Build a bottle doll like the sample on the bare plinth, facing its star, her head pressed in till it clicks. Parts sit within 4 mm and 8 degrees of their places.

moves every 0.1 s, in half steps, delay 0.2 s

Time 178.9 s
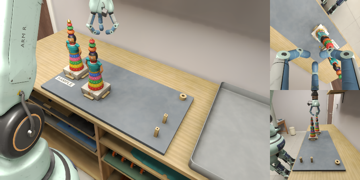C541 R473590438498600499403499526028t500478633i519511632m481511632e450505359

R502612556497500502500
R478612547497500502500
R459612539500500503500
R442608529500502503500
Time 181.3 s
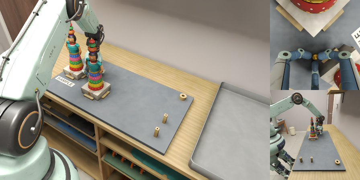C541 R452664460491599491404494527017t500482631i514508630m486508629e449547398

hold
Rt500497502
Rm498501502
Rt500496502m497502502
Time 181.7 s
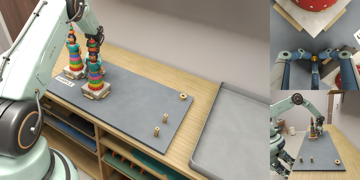C541 R452665460491599491404494527021t500482631i517509632m485509631e449548399

Rt500503502i496498500m502499502
Rm503498501
Rt500504501i496498500
Rt500504500i496497500m504497500
Rt500504500i496498500m504498500
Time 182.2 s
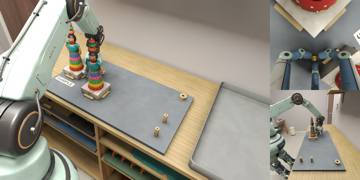C541 R452664460492599492404494527017t500483633i514508633m486508633e449548398

Rt500500499i498499499m502499499
Rt500503497i494497495m506497496
Rt500506495i490495492m510495493
Rt500507496i490494492m511494493
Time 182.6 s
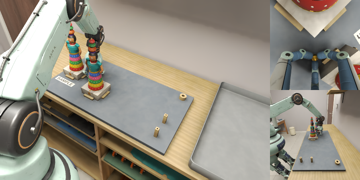C541 R452664460492599492404494527014t500485632i513507633m487507633e449548398

R500492500m510495493
R499482498i491495494
R500474500
R503468500
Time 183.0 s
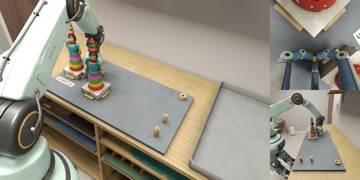C541 R452664460491599491404494527011t500486631i512506631m488507631e449548398

R514448499
R529426498
R548408497
R564400494
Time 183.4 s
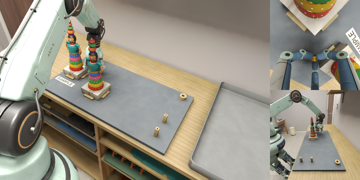C541 R454654460491599491404494527011t500486631i512506631m489507631e449543396

R571400491
R573402487
R571400481
R562398476
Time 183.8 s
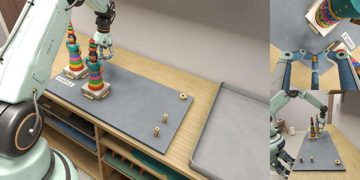C541 R467633458491599492404494527011t500486631i512506631m489507631e454533389

R548392464
R528390454
R499394443
R473404435
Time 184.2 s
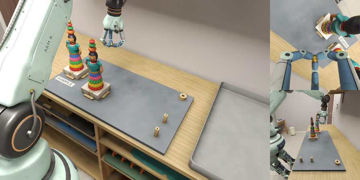C541 R479610452491599492404494527011t500486631i512506631m489507631e458524380

R450422435t500506496i491497494m509494493
R435436434
R432460444
R441480455
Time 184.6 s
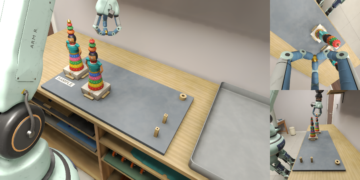C541 R472591438492599492404494527011t500486631i511506631m488507631e453509365

R458500471
R475510484
R490510493
hold
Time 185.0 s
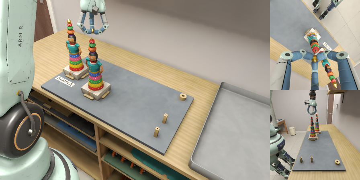C541 R461588429492599492404494527011t500486631i511507631m488506631e447502354

hold
hold
Ri492496495
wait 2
R501510494
R500520490
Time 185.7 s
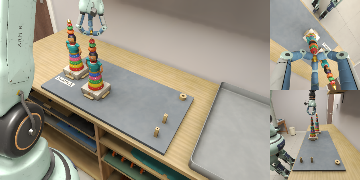C541 R461588429491599491404494527011t500486631i511507631m488506631e447502354

R500518493
R500510500
R500508503
R498506504
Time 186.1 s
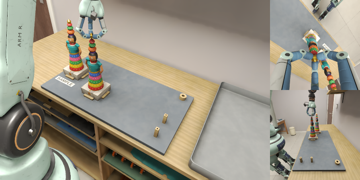C541 R460591427491599491404494527011t500486631i511507631m488506631e447502353

R498506501
R500506500
R502506499
hold
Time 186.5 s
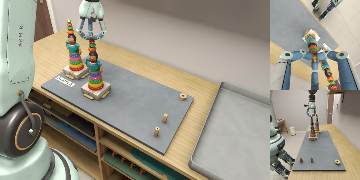C541 R460593428491599491404494527011t500486631i511507631m488506631e447502354

R500502500
hold
hold
hold
Rt500503498i496498498m505497497
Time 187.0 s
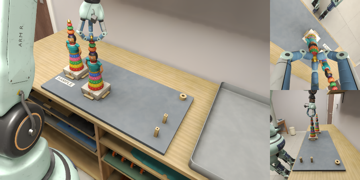C541 R460594428491599491404494527011t500486631i511507631m488506631e447502354

Rt500500499i499500500m501500500
Rt500498500i502501500m498501500
Rt500496500i503502500m496502500
Rt500494501i506503500m494503500
Rt500494501i506504500m494504500
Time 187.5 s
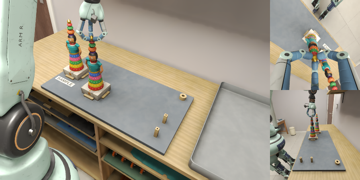C541 R460594428491599491404494527014t500485631i512507632m487507632e447502354

Ri504503501m496503501
Rt500499501
hold
R500498500
